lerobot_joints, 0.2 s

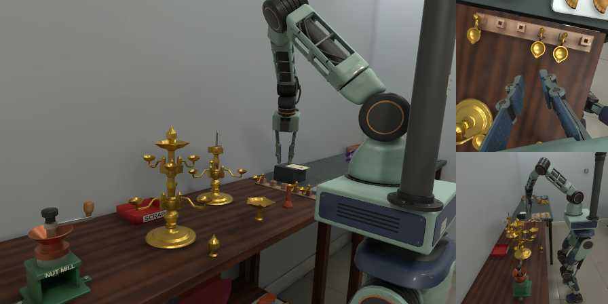R joints -18 43 -60 111 48 39 -3, 465 -275 172, 13 -23 -97, -89 -45 -1, 28. Torso joints 398. Base. Camera -216 786 413, 67 -72 -18, -73 -68 3
{"j1.pos": -17.8, "j2.pos": 42.5, "j3.pos": -60.0, "j4.pos": 111.2, "j5.pos": 47.6, "j6.pos": 39.3, "j7.pos": -3.3, "grip.pos": 20, "t1.pos": 397.6, "forward.pos": 0.0, "left.pos": 0.0, "turn_left.pos": 0.0}

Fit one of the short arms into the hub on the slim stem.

{"j1.pos": -10.6, "j2.pos": 47.8, "j3.pos": -58.8, "j4.pos": 108.2, "j5.pos": 51.2, "j6.pos": 40.8, "j7.pos": 0.3, "grip.pos": 20, "t1.pos": 398.1, "forward.pos": 0.0, "left.pos": 0.0, "turn_left.pos": 0.0}
